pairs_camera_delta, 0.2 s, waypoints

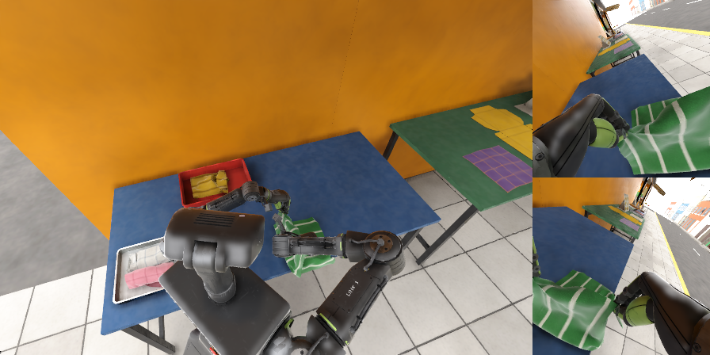R 151 264 995, 3 48 88, 94 -30 13, 0, tips 15 42 124, 23 51 126, 5 47 125, -13 47 122, -27 49 110. L 86 151 1132, 26 72 64, -85 49 -20, 0, tips 13 -41 124, 21 -48 125, 4 -50 127, -13 -47 122, -27 -49 109. Base. Camera 1909, -2 -67 -74

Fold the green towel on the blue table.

R: position x=+20 y=+7 z=+17 rotation rx=-0.4 ry=-1.1 rz=+1.1 grip=+1 thumb thumb_x=+3 thumb_y=+29 thumb_z=-15 index index_x=-4 index_y=-19 index_z=-9 middle middle_x=+0 middle_y=-8 middle_z=-4 ring ring_x=+0 ring_y=+0 ring_z=+0 little little_x=+0 little_y=+0 little_z=+0 | L: position x=+17 y=+5 z=+13 rotation rx=-0.3 ry=-0.7 rz=+0.5 thumb thumb_x=+6 thumb_y=-29 thumb_z=-14 index index_x=-2 index_y=+16 index_z=-7 middle middle_x=+2 middle_y=+11 middle_z=-6 ring ring_x=+0 ring_y=-1 ring_z=+0 little little_x=+0 little_y=-1 little_z=+0 | base forward=+0 left=+0 turn_left=+0.0
